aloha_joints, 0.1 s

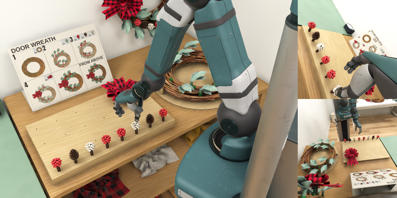R joints 2 17 143 -18 -10, 462 -6 143, 1 -11 -99, 99 10 0, 52, tips 15 13 124, 24 80 125, 7 80 125. Torso joints 717. Base. Camera -138 627 940, 48 -60 -64, -80 -60 -3
[0.038, 0.304, 2.504, -0.321, -0.175, 0.54, 0.015, 0.013, 0.124, 0.024, 0.080, 0.125, 0.007, 0.080, 0.125, 0.717, 0.000, 0.000, 0.000]

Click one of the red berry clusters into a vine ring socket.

[0.040, 0.304, 2.505, -0.321, -0.176, 0.55, 0.015, 0.013, 0.125, 0.024, 0.081, 0.126, 0.007, 0.080, 0.125, 0.717, 0.000, 0.000, -0.109]
